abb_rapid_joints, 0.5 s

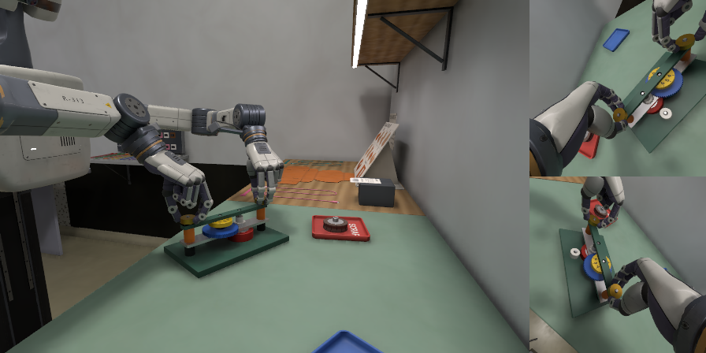R joints 93 39 -97 121 53 -74 77, 510 -73 921, 0 0 -100, 98 20 0, 24, tips 16 27 124, 24 65 126, 6 66 125, -10 42 56, -22 41 51. L joints 81 36 -80 86 86 -58 -5, 626 87 921, 0 1 -100, -59 80 1, 22, tips 16 -28 124, 24 -63 125, 6 -66 126, -10 -42 56, -22 -41 51. Torso joints 636. Base. Camera 781 -603 1121, -20 96 -20, 98 20 0
T_ROB_R: MoveAbsJ [92.5,38.7,-96.7,120.8,53.1,-73.8,77.5], vmax, fine, tool0;
T_ROB_R: g_MoveTo 23.7;
T_ROB_R: Set_thumb [15.9,27.2,124.2];
T_ROB_R: Set_index [23.9,65.4,125.5];
T_ROB_R: Set_middle [5.6,66.4,125.4];
T_ROB_R: Set_ring [-9.7,42.1,56.0];
T_ROB_R: Set_little [-21.9,41.3,50.9];
T_ROB_L: MoveAbsJ [81.4,36.0,-80.4,86.3,85.5,-57.5,-4.8], vmax, fine, tool0;
T_ROB_L: g_MoveTo 22.0;
T_ROB_L: Set_thumb [15.7,-27.8,124.3];
T_ROB_L: Set_index [23.9,-63.5,125.2];
T_ROB_L: Set_middle [5.6,-66.1,125.6];
T_ROB_L: Set_ring [-9.7,-41.7,56.2];
T_ROB_L: Set_little [-21.8,-41.3,51.0];
Set_torso [636.3];
Set_base [0.0,0.0,0.0];

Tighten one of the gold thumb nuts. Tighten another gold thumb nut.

T_ROB_R: MoveAbsJ [91.3,25.2,-94.8,114.1,56.5,-103.4,116.7], vmax, fine, tool0;
T_ROB_R: g_MoveTo 9.6;
T_ROB_R: Set_thumb [15.6,27.8,124.3];
T_ROB_R: Set_index [23.8,64.9,124.5];
T_ROB_R: Set_middle [5.6,65.1,125.3];
T_ROB_R: Set_ring [-9.5,42.7,55.5];
T_ROB_R: Set_little [-21.7,41.8,50.5];
T_ROB_L: MoveAbsJ [79.7,26.0,-73.3,63.0,108.9,-78.5,-62.4], vmax, fine, tool0;
T_ROB_L: g_MoveTo 8.2;
T_ROB_L: Set_thumb [15.8,-28.7,124.4];
T_ROB_L: Set_index [24.0,-62.4,125.2];
T_ROB_L: Set_middle [5.6,-65.0,125.6];
T_ROB_L: Set_ring [-10.6,-42.4,55.7];
T_ROB_L: Set_little [-21.4,-41.1,51.0];
